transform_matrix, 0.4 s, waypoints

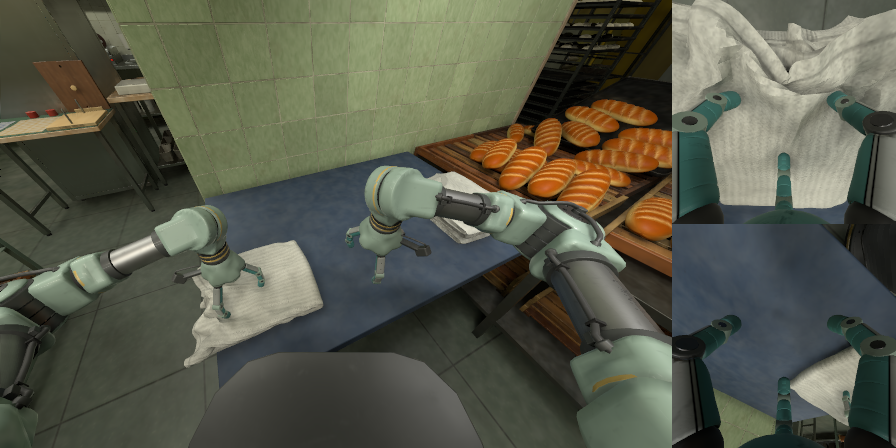R 470 -93 129, 26 0 -97, -48 87 -13, 107, tips 0 -61 147, 53 31 147, -54 31 147. L 431 266 24, 0 0 -100, 58 81 0, 107, tips 0 61 147, 53 -31 147, -53 -31 147. Base. Head 0 42. Camera 109 1 561, 74 0 -67, 0 -100 0
right matrix: -0.838 -0.480 0.260 0.470 -0.497 0.868 0.002 -0.093 -0.227 -0.127 -0.966 0.129; gripper: 0.107; thumb: 0.000 -0.061 0.147; index: 0.053 0.031 0.147; middle: -0.054 0.031 0.147
left matrix: -0.812 0.583 0.003 0.431 0.583 0.812 -0.002 0.266 -0.003 0.000 -1.000 0.024; gripper: 0.107; thumb: 0.000 0.061 0.147; index: 0.053 -0.031 0.147; middle: -0.053 -0.031 0.147
base: 0.000 0.000 0.000
head: 0.000 0.735

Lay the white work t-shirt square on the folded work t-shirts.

right matrix: -0.838 -0.480 0.260 0.470 -0.496 0.868 0.002 -0.093 -0.227 -0.128 -0.966 0.129; thumb: 0.000 -0.062 0.147; index: 0.053 0.031 0.146; middle: -0.053 0.031 0.147
left matrix: -0.821 0.569 0.055 0.433 0.570 0.822 -0.003 0.261 -0.047 0.029 -0.998 0.056; gripper: 0.106; middle: -0.053 -0.031 0.146
